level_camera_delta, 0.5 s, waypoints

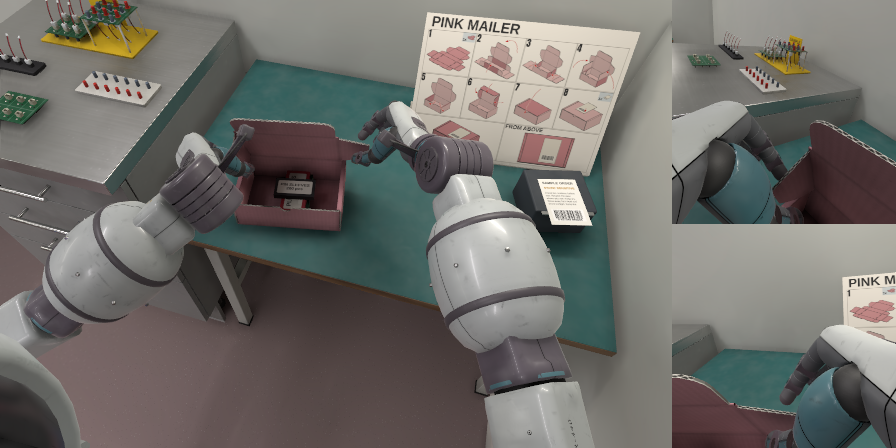R 51 584 596, -58 75 30, 26 -18 95, 18, tips 21 31 153, 23 85 155, 9 54 93. L -195 601 569, 33 76 56, 83 4 -55, 20, tips 21 -30 154, 23 -85 155, 9 -55 92. Base. Camera 740, 0 82 58, 100 0 0

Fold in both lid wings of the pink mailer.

R505492516504477496499t500500500i500500500m500501500 L500489516498501499498t499498500i500500500m500500500 B500500500
